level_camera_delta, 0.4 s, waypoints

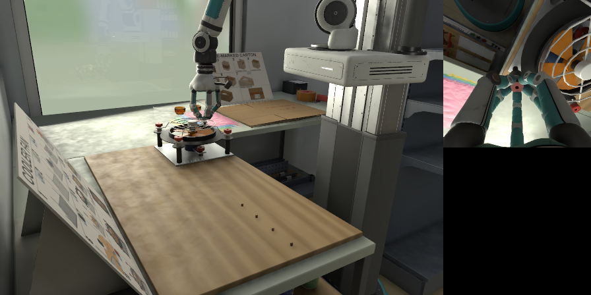R -59 312 1232, -2 100 -6, -100 -2 -6, 19, tips 0 -17 146, 16 -5 146, 10 15 146, -10 14 146, -17 -6 146. Base. Camera 1243, 0 33 94, 100 -1 0

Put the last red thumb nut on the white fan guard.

R500503500501500500501t500499500i501500500m500501500r499500500l499500500 B500500500
